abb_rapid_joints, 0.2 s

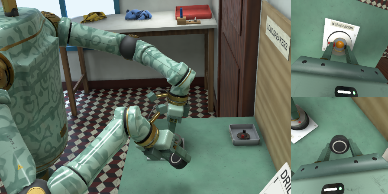R joints 41 38 -48 116 55 -83 -162, 524 -135 902, 58 29 -76, 76 -53 38, 55. L joints 79 12 -84 69 119 -112 92, 500 56 870, -21 1 -98, 2 100 0, 38. Torso joints 326. Base. Camera 533 -964 1490, -10 90 -43, 99 7 -7
T_ROB_R: MoveAbsJ [40.9,38.1,-48.3,115.8,55.4,-82.7,-161.5], vmax, fine, tool0;
T_ROB_R: g_MoveTo 54.9;
T_ROB_L: MoveAbsJ [78.7,12.1,-84.3,69.1,118.5,-112.2,91.9], vmax, fine, tool0;
T_ROB_L: g_MoveTo 38.3;
Set_torso [325.8];
Set_base [0.0,0.0,0.0];

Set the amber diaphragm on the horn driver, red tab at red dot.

T_ROB_R: MoveAbsJ [40.9,38.1,-48.3,115.7,55.4,-82.6,-161.6], vmax, fine, tool0;
T_ROB_R: g_MoveTo 44.9;
T_ROB_L: MoveAbsJ [78.7,11.7,-84.2,68.0,118.4,-112.2,91.2], vmax, fine, tool0;
T_ROB_L: g_MoveTo 35.5;
